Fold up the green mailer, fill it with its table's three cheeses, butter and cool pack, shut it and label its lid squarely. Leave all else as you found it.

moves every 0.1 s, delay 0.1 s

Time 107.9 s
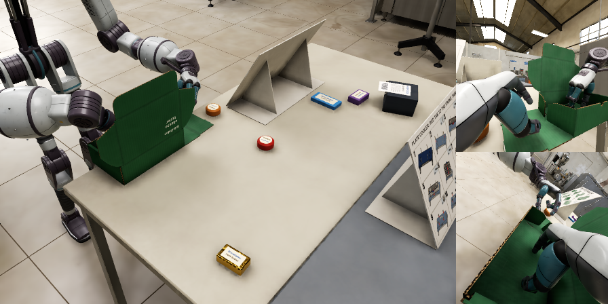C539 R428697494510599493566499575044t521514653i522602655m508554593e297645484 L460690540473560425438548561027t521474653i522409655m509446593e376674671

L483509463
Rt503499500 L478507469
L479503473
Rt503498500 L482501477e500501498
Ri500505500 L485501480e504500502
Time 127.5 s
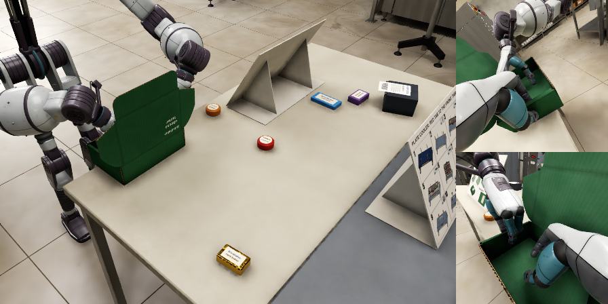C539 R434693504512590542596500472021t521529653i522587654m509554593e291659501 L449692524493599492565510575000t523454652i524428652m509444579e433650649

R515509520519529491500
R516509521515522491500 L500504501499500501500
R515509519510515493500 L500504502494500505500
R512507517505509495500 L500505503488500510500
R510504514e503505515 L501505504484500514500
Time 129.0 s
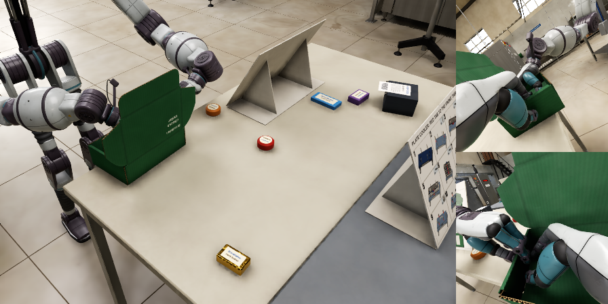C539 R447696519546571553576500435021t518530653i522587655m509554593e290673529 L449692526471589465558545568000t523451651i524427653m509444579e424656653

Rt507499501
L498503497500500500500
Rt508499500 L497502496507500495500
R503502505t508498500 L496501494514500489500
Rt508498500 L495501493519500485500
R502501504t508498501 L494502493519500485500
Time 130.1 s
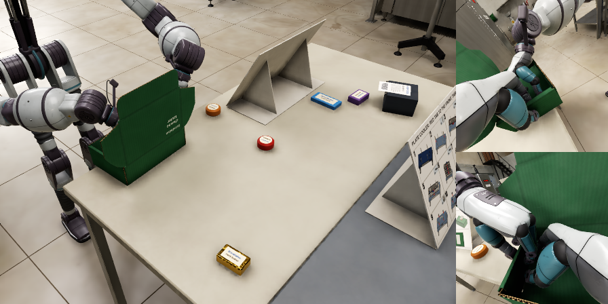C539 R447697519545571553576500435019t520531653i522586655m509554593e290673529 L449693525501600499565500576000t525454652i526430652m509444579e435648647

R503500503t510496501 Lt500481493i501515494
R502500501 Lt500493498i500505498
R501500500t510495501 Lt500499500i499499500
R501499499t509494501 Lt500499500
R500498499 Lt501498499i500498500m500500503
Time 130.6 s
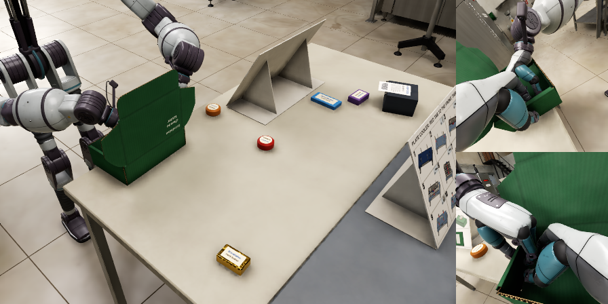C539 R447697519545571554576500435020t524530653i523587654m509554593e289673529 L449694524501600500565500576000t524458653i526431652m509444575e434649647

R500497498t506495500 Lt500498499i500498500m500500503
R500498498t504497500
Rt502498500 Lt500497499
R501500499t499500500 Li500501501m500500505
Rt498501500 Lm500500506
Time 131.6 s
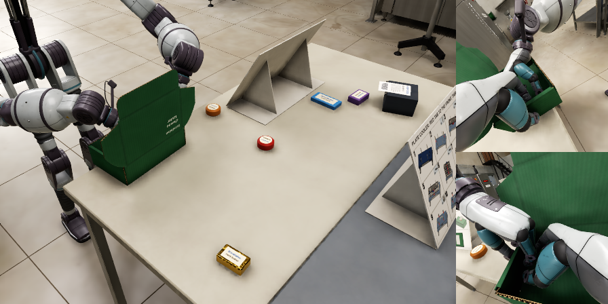C539 R446697518546571554576500435022t523528653i523587654m509554593e289673529 L449695524501600499565500576001t525458652i526430652m509444575e434649647

R487494482493488505500 L500493504501497501500t499505500i499491502m500501511
R485491476487481508500 L500479503t497508501i497488502m499500515
R484492477482475510500t499498500i499502500 L499465501499499501500t497509502m499500517
R486493479477468510500t499496500i499504500 L496454502m500499505
R486496483473462509500t500498500i500502500 L493455509t499503501m500501500
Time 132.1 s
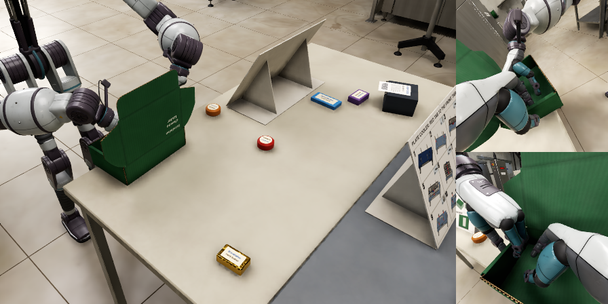C539 R439693509522586546591499459022t522528653i522588654m509554593e290660503 L448684525501600499562500578014t522465653i523417654m508444595e437646649

R489498486470459505500t500496500i500504500 L495461523m500501498
R492499488469457501500t500499500i500501500 L499470533m500502500
R497501489468457496500t500496500i499504500 L501484527m500501500
R502501489469458492500t500499500i499501500 L501494511
R506504487472461488500t500496500i499504500 L499501501
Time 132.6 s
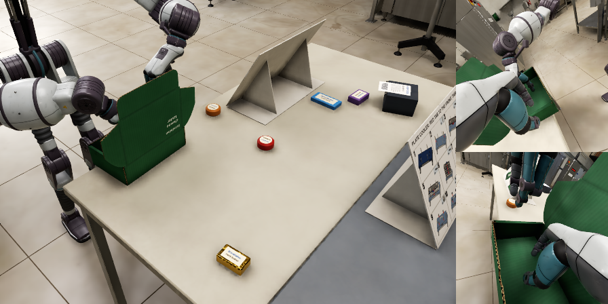C539 R434692501501600504597498524028t521525653i522592655m509554593e296647485 L448668536501600499562500578016t522467653i523417655m508446593e440642658

R511506484476464485500t500493500i500506500 L500502499501500501500
R515507483479470483500t500490500i500509500
R518506485483476483500
R516504488490486489500
R514502489
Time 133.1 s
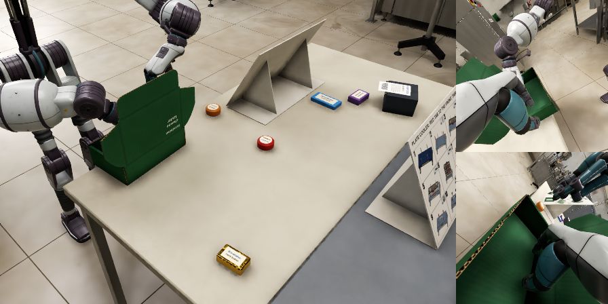C539 R443694491536588468565501576043t521514653i521602655m508554593e297639478 L447668536500600500562500578016t522467653i523417655m508446593e440642658

R513502489 L500501500
R514502487501501500500
R519501482500502500500
R524501478500503500500
R527501476500503500500
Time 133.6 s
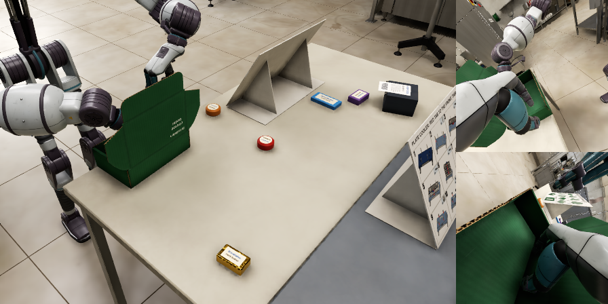C539 R450694485538587468565500576044t521514653i522602655m508554593e303638478 L447668536500600500562500578016t522467653i523417655m508446593e440642658

R526501477500503500500
R521501480
R514500486500502500500
R499494500
R485485513
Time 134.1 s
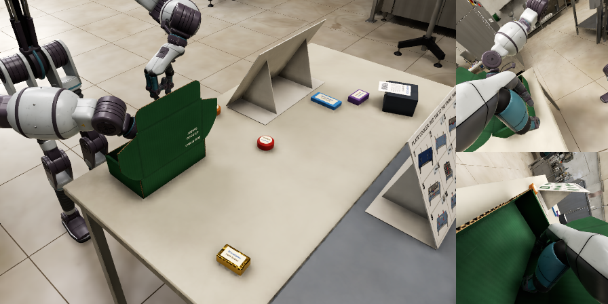C539 R461694473536587467568500573044t521514653i522602655m508554593e314635479 L447668536500600500562500578016t522467653i523417655m508446593e440642658

R475470517
R472458516
R470452512500500500500
R467454507
R461460497
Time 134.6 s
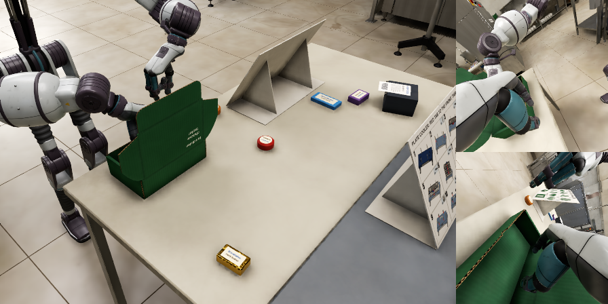C539 R448675481537586465568500573044t521514653i522602655m508554593e299631472 L447668536500600500562500578016t522467653i523417655m508446593e440642658

R460468489
R472482490
R489494495
R499501500
hold
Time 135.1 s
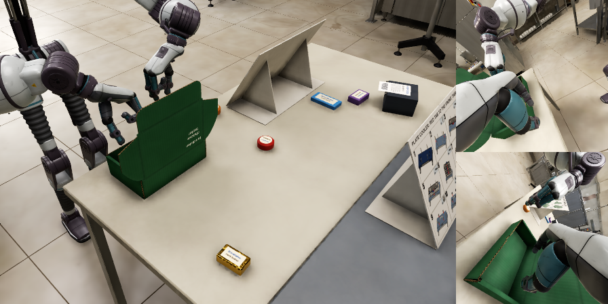C539 R435665479537587466568500573044t521514653i522602655m508554593e288627468 L447668536500600500562500578016t522467653i523417655m508446593e440642658

hold
hold
R498499499 L498499500
L499498500
L500499501
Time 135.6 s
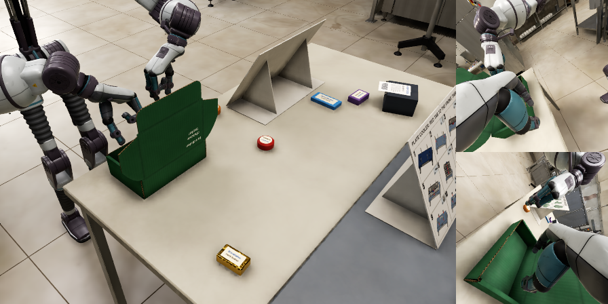C539 R435664478536587466568500573044t521514653i522602655m508554593e288627468 L447668536500600500562500578016t522467653i523417655m508446593e440642658

hold
hold
hold
Lt499501500i500498501
Lt499509502i500488503m500500509
Lt499525503i502474503m498485539
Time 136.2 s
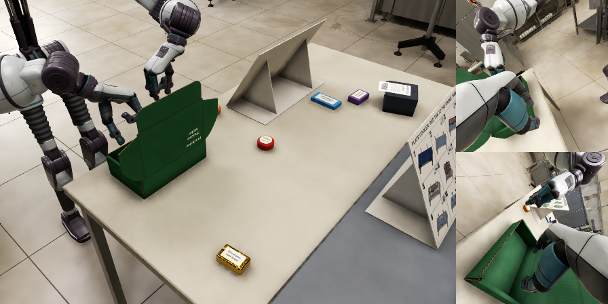C539 R435664478536587466568500573044t521514653i522602655m508554593e288627468 L447667536500600500562500578016t522467653i523416655m508446593e440642658

Lt500534501i502464499m497459556
Lt501533497i506471497m498435546
Lt501523496i506480496m499445521
hold
Lm500483500
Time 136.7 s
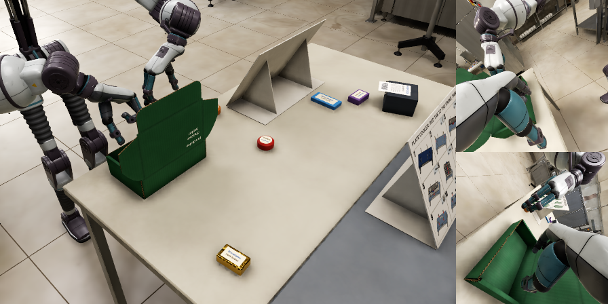C539 R435664478536587466568500573044t521514653i522602655m508554593e288627468 L447667536500600500562500578107t522508653i528374655m506386655e440642658

hold
hold
Ri500501500m500500501 Lt500501500
Rt500494501i501508501m499501512
Rt500485501i504515501m498510535
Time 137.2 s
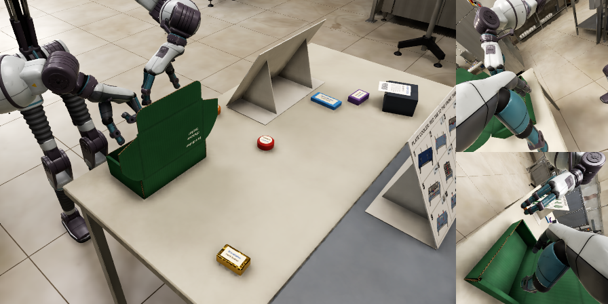C539 R435664478536587466568500573044t521513653i522602655m508554593e288627468 L447667536500600500562500578119t522514652i530370654m506370655e440642658

Rt500478499i506523499m498542555
Rt500480498i507516499m498565546
Ri505510498m499557523
Ri502504499m500532504
Rm500517499
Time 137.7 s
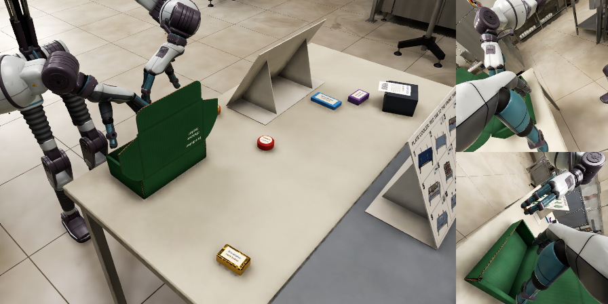C539 R435664478536587466568500573115t521487652i530627654m506618655e288627468 L447667536500600500562500578119t522514652i530370654m506370655e440642658

Rt500499500m500509500
hold
hold
R491484507 L500481500
R482467513 L499464500
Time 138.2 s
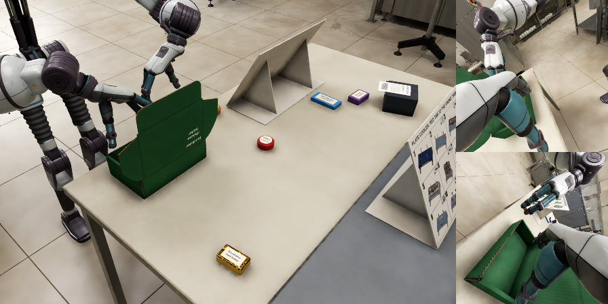C539 R435664478536587466568500573119t521486652i530630654m505630655e288627468 L447667536500600500562500578119t522514652i530370654m506370655e440642658

R477456516 L500468500
R477460517 L498490501
R479463519
R481460519 L501500499
R482461522
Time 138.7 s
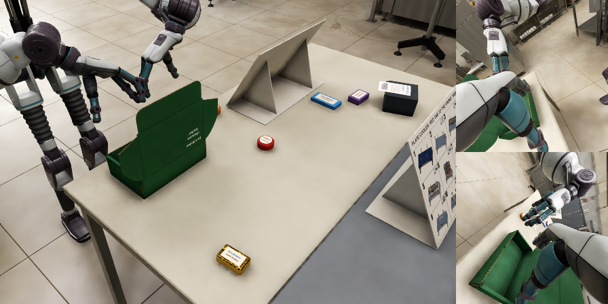C539 R424644488537586466568500573119t521486652i530630654m505630655e281620463 L447657536500600500562500578119t522514652i530370654m506369655e443639657

R482462525
R482463527
R483465525
R490477516
hold
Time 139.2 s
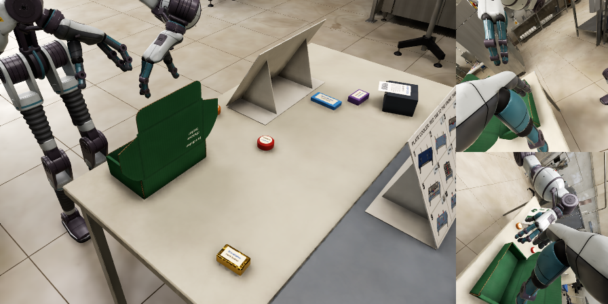C539 R415626499537586465568500573119t521486652i530630654m505630655e281615461 L447657536500600500562500578119t522514652i530370654m506369655e443639657

R500500501
hold
hold
hold
R501500501
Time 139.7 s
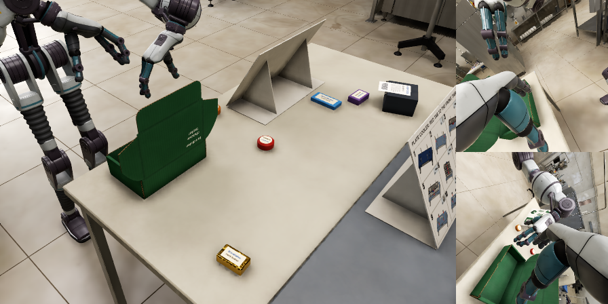C539 R415624501536587466568500573119t521486652i530630654m505630655e281615460 L447657536500600500562500578119t522514652i530370654m506369655e443639657

hold
hold
hold
hold
B501500501
B505500507
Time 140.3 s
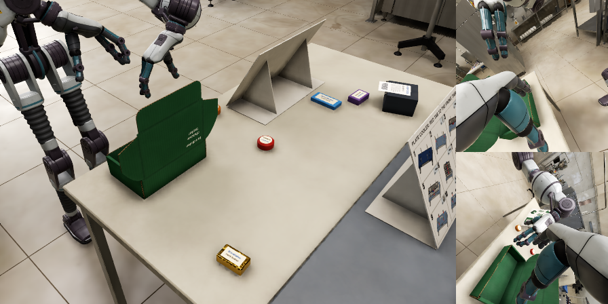C539 R415624501536587466568500573119t521486652i530630654m505630655e282615460 L447657536500600500562500578119t522514652i530370654m506369655e443639657

B514501520
R502501500 B524503536
B534505550
B542507561
B549508570
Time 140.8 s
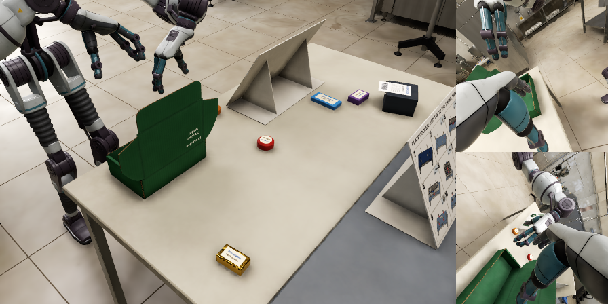C539 R434624506540587470559500580119t521486652i530630654m505630655e313615449 L462657545501600500553500585119t522514652i530370654m506369655e446639666

B552509575
B552509577
B551509576
B548508571
B543507563
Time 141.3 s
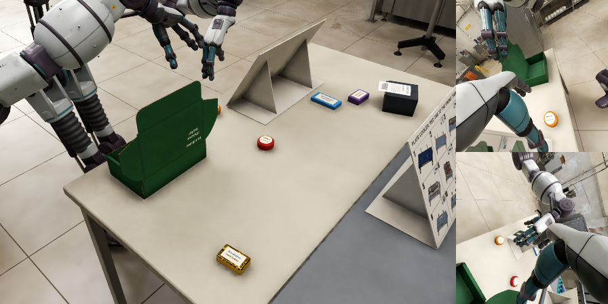C539 R477624525546587481539500592119t521486652i530630654m505630655e366615441 L494658569500600500531500595119t522514652i530370654m506369655e449639681

B536505552
B527504540
B517502525
B506501511
hold
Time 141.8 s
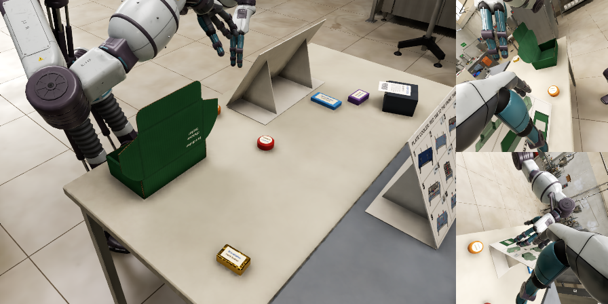C539 R504625545548587489522501598119t521486652i530630654m505630655e409615442 L514658592500600500514500599119t522514652i530370654m506369655e449639694

hold
hold
hold
hold
hold
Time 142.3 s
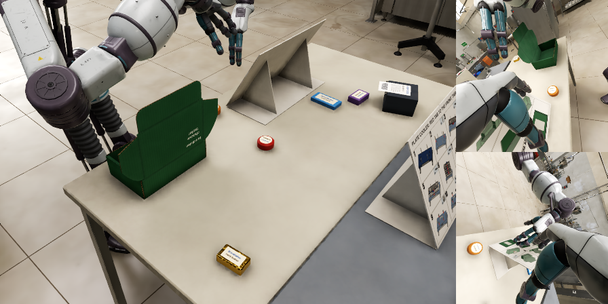C539 R502624545549587489522500598119t521486652i530630654m505630655e408615442 L512657592500600500514500599119t522514652i530370654m506369655e448639694

hold
hold
hold
R501501496t500502501i500497501 L499500497500499500500t500498501m500501500
R503504478t500505501i500494501m500496500 L489502483500494500500t500494502i500504501m500504500
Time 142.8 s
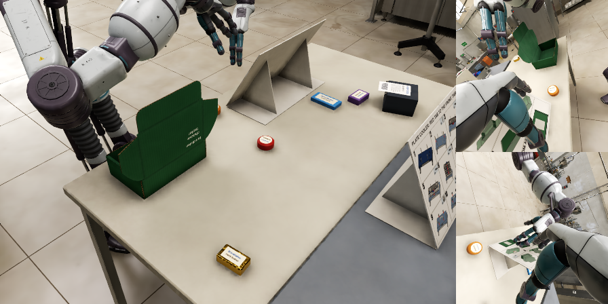C539 R502624545549587489522500598119t521486652i530630654m505630655e408615442 L512657592500600500514500599119t522514652i530370654m506369655e448639694

R505510458500501500500t500508501i500491501m500493500 L477506467500488500500t500492501i500507501m500507500
R506514446501502501500t500510501i500490500m500490500 L468512459500485500500t500490501i500509501m500510500
R506514444502504502500t500510500i500491500m500490500 L466516460500485500500t499490500i500509500m500511500
R506514445501505503500t500510500i500490500m500489500 L470523463499485499500t499490500i500510500m500511500
R508515447501505503500t500510500i500490500m500489500 L476529465499484499500t500491500i500510500m500510500
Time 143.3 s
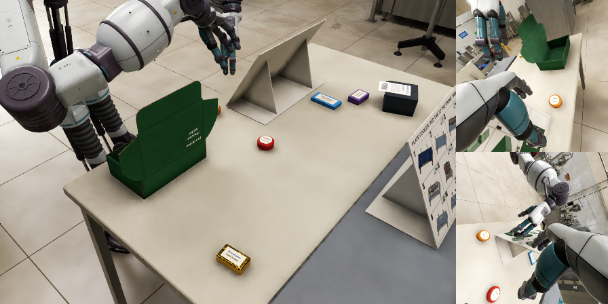C539 R504629525547588489524499597099t522499654i529616655m506620655e395611434 L501662577500600501495499600100t522502654i530381655m506381655e443646689

R508516447501504504500t500511500i500489500m500489500 L481534465499484500500t500497500i500501500m500501500e475529475
R507515446501505503500t500510500i500496500m500489500 L485533466500486500500t500488500i500507500m500504499e477527472
R506515445501505503500t500503500i500496500m500495500 L491522477500491500500t500499500i500501500m500503500
R506515446501505503500t500503500i500497500m500496500 L496508490t500500499i500503500
R507514447501505503500i500498500m500499500 Lt500493500i500505500m500504500
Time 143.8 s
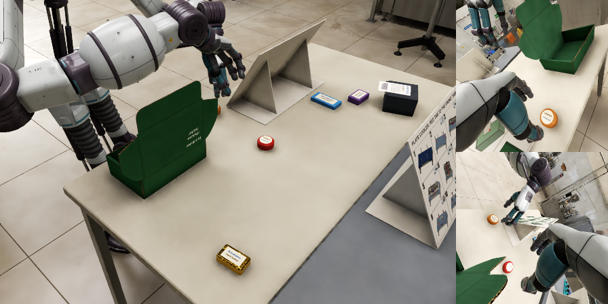C539 R507637497541590487532499595071t522513653i529604655m506603655e382605427 L491676561499600500470499596078t521489654i530392655m506390654e432658678

R506516448501505503500t500510499i500494499m500496499 Lt500501500i500501500m500501500
R506516447501504503500t500501500i500499500m500499500
R506516445501504503500
R505516445500505503500
R505516446500505503500
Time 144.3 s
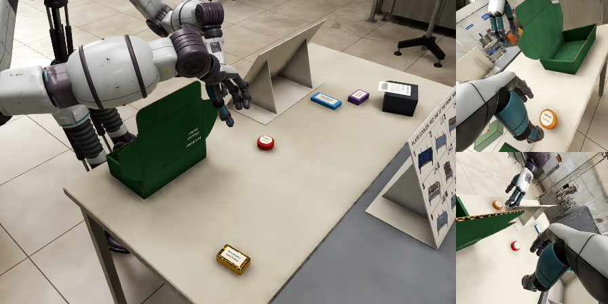C539 R509646467534593487540498592065t521516653i529601655m506601655e374601424 L491676561500600500470500595079t521491654i530393655m506392654e432658678

R504517447501505503500
R504518447501505503500
R502520447500505503500e501499500
R501520448500505503500e503499500
R500520448500505503500e505501501
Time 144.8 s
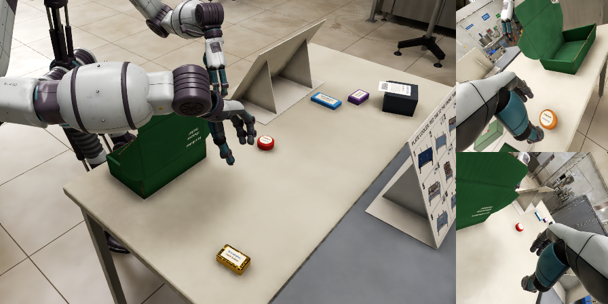C539 R510654442529595487547498588066t521515653i529601655m506601655e374602424 L491676561500600500470500595079t521492653i530392655m506392654e432658678

R500521448501505503500e508504503
R500521448501505503500
R500520448500505503500
R499522448500505504500
R500521448500505503500
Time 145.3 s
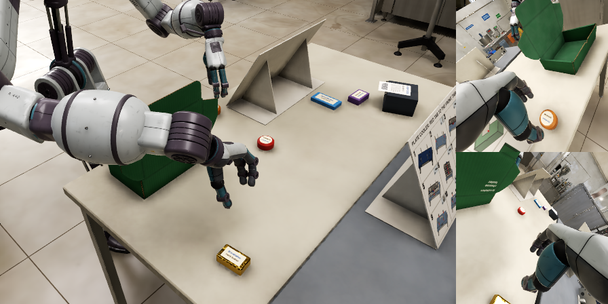C539 R509665415523597487554498584066t521515653i529601655m506601655e378604426 L491676561500600500470500595079t521492653i530392655m506392654e432658678

R500521447500505503500
R500520451500505503500
R501512469
R501504489
R500499499
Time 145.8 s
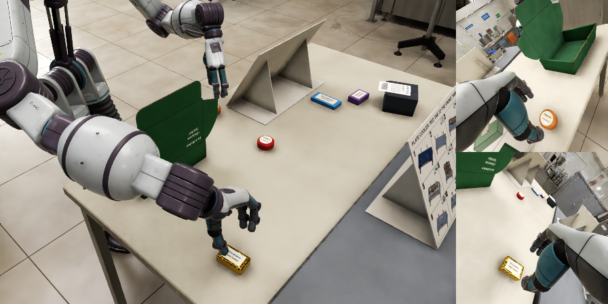C539 R508675391517598489560498580066t521515653i529601655m506601655e392606430 L491677561500600500470500595079t521492653i530392655m506392654e432658678

hold
hold
hold
R501501499 L501501500
R501502500 L501501501
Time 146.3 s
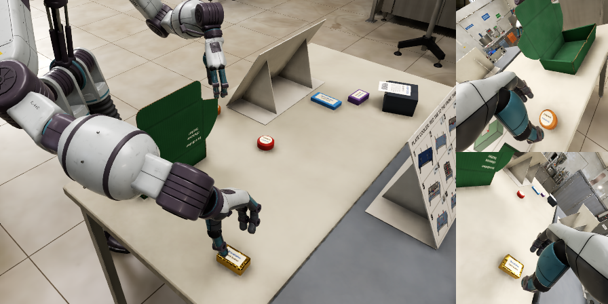C539 R508675391517598487560500580066t521515653i529601655m506601655e391606430 L491676561500600500470500595079t521492653i530392655m506392654e432658678

L501501501
hold
hold
hold
R498514503t500501500i500499500m500499500
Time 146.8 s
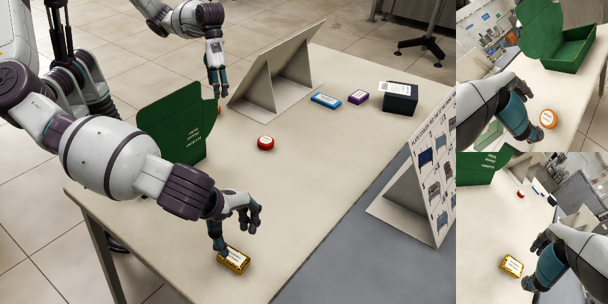C539 R508675391517598487561500580066t521515653i529601655m506601655e392606430 L491677561500600500470500595079t521492653i530392655m506392654e432658678

R497528507500499500500t500505500i500497500m500498500e500508504 L499503500t500499500m500501500
R497537508t500501500i500499500m500499500e503512506 L496519499t500498500
R498535505500499500500 L493536498t500494500i500503500m500502500
R498534503 L493547499t500501500i500499500m500501500
R499528502 L496545500t500502500i500500499m500499500
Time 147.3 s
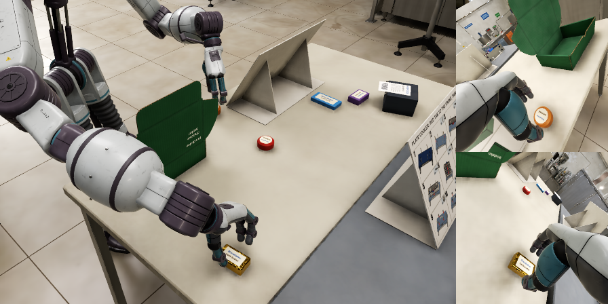C539 R507692394517598488559500580063t521517653i529599655m506600655e394612434 L489689561499600500470500595074t521488654i530394655m506394654e427661679

R500520501 L499535500i500499500m500499500
R500515500 L499524500
R501508500 L500511500
hold
Ri501501500
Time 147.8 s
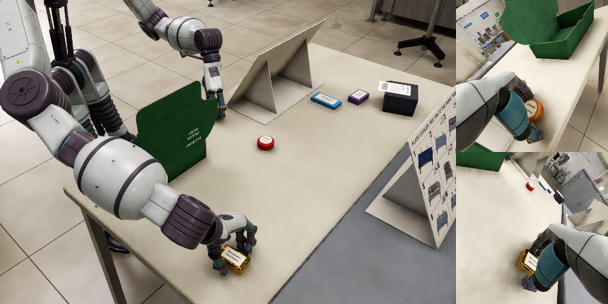C539 R507697394518598488559499580063t521516653i529599655m506600655e397614437 L489699561500600500470500595078t521491653i530393655m506393654e423662679

hold
Rt500501500i501499500m500498500 Lt500499500m500502500
R499500500t500502500m500499500 L500500500t500497500i500504500m500503500
R499498499t500508500i500495500m500497500 L500499500t500496500m500505500
R500497499t501514498i500491499m500495499 Lm500505500
Rt501521496i500485498m500492498 Lt500496500i500504500m500505500
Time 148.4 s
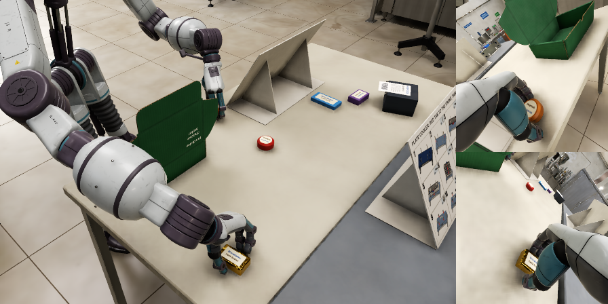C539 R507697394517598488560499580052t522524653i529594654m506597654e396614436 L489699561500600500470500595071t521488653i530396655m506397654e423662679

Rt501519496i500486498m500491498 Lt500496500i500504500m500505500
Rt501515497i500488498m500492499 L500499500t500496500i500504500m500505500
Ri500487498 Lt500496500i500505500m500505500
Rt502515497i500487498m500494500 Lt500496500i500505500m500505500
Rt502517497i500487498 Lt500496500i500505500m500505500
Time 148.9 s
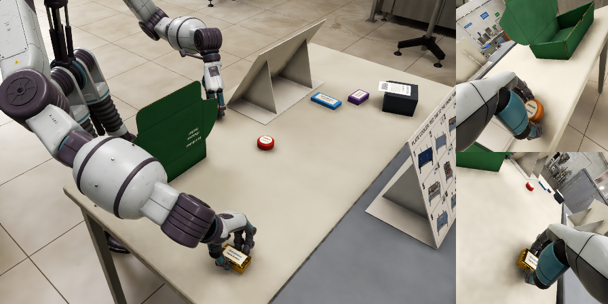C539 R507697394517598488559500580039t521530652i530589654m506590653e396614436 L489699561500600500470500595060t521483653i530402655m506404654e423662679

Rt502518496m500494499 Lt500496500i500506500m500505500
Rt502519496i500487497 Lt500496500i500506500m500505500
Lt500501500i500501500m500505500
L500500500t500495499i500503499m500501499
R500499500 L500499500t501486498i500508498m500502499
R500498500 L500498500t502478496i500513497m500504498
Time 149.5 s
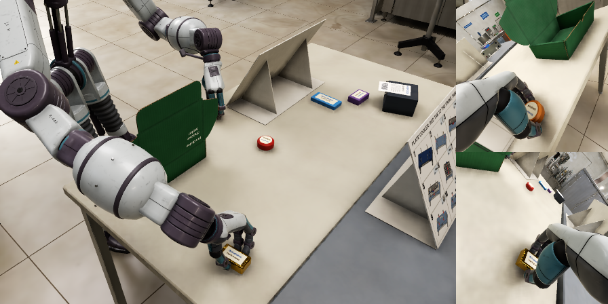C539 R507697394517598488559500580038t522531652i530588654m506589654e396614436 L489699561500600500470500595053t521482653i530407655m506410655e423662679

R500496500 L500496500t502478496i500514497m500506498
R500493500 L500492500t502478496i500515497m500508498
R499488500 L500487500i499516497
R499475500 L500475500
R499467500 L499467500
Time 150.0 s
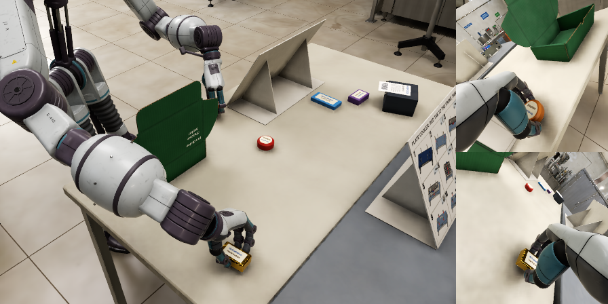C539 R507694394517598488559500580037t522531652i530588654m506589654e395613435 L489696561500600500470500595049t521479653i530408654m505411654e424662679

R500474500 L499474500
R499491501
L500501500
hold
hold
